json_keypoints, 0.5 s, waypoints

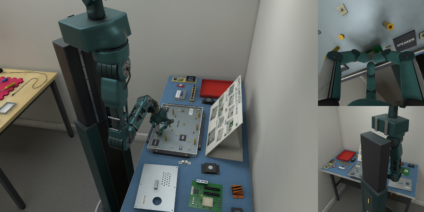R 39 264 32, 0 0 -100, -45 -89 0, 11, tips 0 -13 137, 11 7 137, -13 7 137. Base. Camera 786 -492 1043, -55 56 -62, 74 67 -5
{"arm": {"points": [38.6, 263.1, 152.4, 45.8, 277.1, 32.4, 32.0, 249.9, 32.3], "thumb": [0.0, -13.1, 136.5], "index": [11.4, 6.6, 136.6], "middle": [-12.5, 7.2, 136.6]}, "base": [0.0, 0.0, 0.000]}

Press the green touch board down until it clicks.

{"arm": {"points": [39.0, 262.5, 142.0, 43.8, 272.1, 22.1, 34.7, 254.1, 22.0], "thumb": [0.0, -4.5, 136.5], "index": [4.7, 2.5, 136.3], "middle": [-5.3, 2.9, 136.5]}, "base": [-0.1, 0.0, 0.000]}
